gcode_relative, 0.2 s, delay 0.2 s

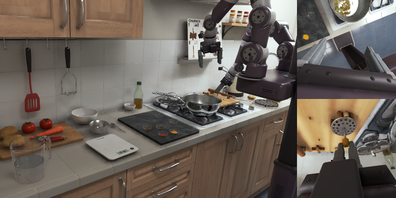R 524 -247 140, 48 21 -85, -39 92 1, 14. L 318 158 393, 9 -32 -94, -49 -84 23, 94. Base. Camera -563 1348 603, 72 -63 -29, -64 -77 6

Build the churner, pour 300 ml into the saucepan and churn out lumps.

T1 G91 G1 X0.4 Y0.5 Z-13.8 A0.0 B0.0 C0.0 S8.2
T2 G91 G1 X0.3 Y-0.1 Z-0.1
M100 (base) -0.4 -0.2 0.0
